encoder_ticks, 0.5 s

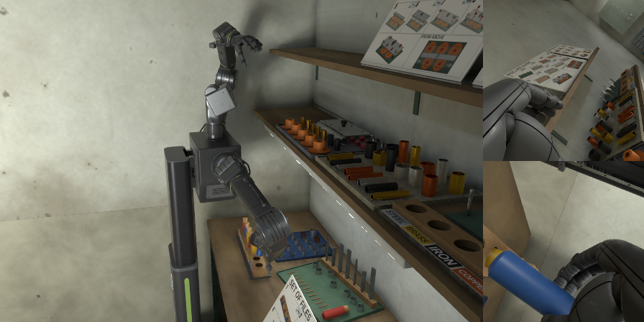R joints 39 76 -108 125 -2 31 -46, 216 -115 956, 56 74 -37, -76 64 13, 25, tips 13 21 105, 20 58 105, 6 58 105, -8 35 47, -18 35 43. L joints 156 21 -63 81 124 -65 25, 180 -84 1701, 30 -53 -80, -18 79 -59, 81, tips 13 10 103, 18 -89 104, 3 -90 105, -11 -90 102, -24 -88 86. Torso joints 851. Base. Camera -227 -1563 1816, 23 92 -32, 97 -25 -2
2494,2912,822,3468,2025,2395,1520,25,13,21,105,20,58,105,6,58,105,-8,35,47,-18,35,43,3828,2289,1336,2968,3462,1313,2329,81,13,10,103,18,-89,104,3,-90,105,-11,-90,102,-24,-88,86,851,0,0,2048

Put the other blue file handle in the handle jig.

2367,2787,884,3344,2047,2489,1253,10,15,39,99,19,49,103,5,49,102,-9,35,47,-18,35,43,3828,2290,1336,2969,3462,1313,2330,81,13,10,103,18,-89,104,3,-90,105,-11,-90,102,-24,-88,86,851,0,0,2048
